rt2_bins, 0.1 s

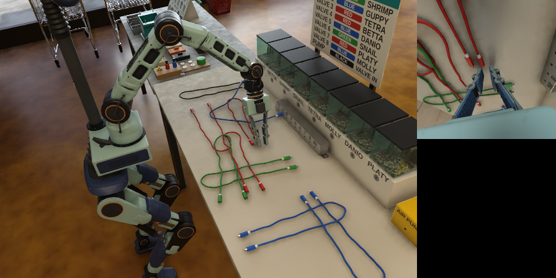R 534 -196 33, -2 -34 -94, 100 -6 0, 19. Base. Camera 72 -1158 929, 19 75 -63, 94 -33 -10

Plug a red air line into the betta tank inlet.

0 128 128 126 128 128 128 221 128 128 128
